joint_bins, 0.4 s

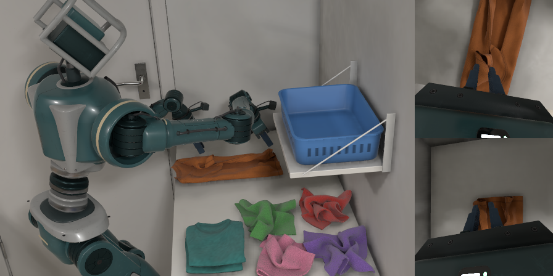R joints 79 18 -93 67 -125 68 -97, 648 -119 848, 47 -11 -88, -40 -91 -10, 22. L joints 30 8 -40 107 23 -102 11, 457 23 844, 31 -20 -93, -60 -80 -3, 22. Torso joints 375. Base. Camera -594 -1406 1845, 53 70 -48, 77 -64 -8

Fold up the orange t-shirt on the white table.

128 126 128 125 129 131 128 51 129 130 133 126 135 129 124 51 128 128 128 128
